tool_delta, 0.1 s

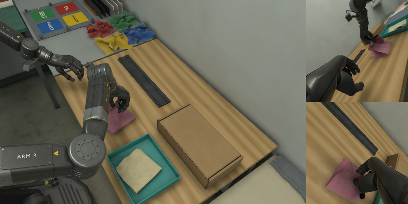R -160 763 632, -24 95 -20, 73 31 61, 0, tips 14 42 123, 19 56 126, 5 55 124, -12 49 122, -27 51 109. L -354 744 788, 41 91 -5, -90 41 11, 28, tips 15 -25 124, 21 -68 126, 4 -69 125, -13 -69 122, -28 -71 109. Base. Camera 841, 0 76 65, 100 0 0

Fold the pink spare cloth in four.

R499504501502500500500t504524488i500482492m500494497r500500500l500500500 L500500500500500500500t500501500i500500500m500500500r500499500l500499500 B500500500
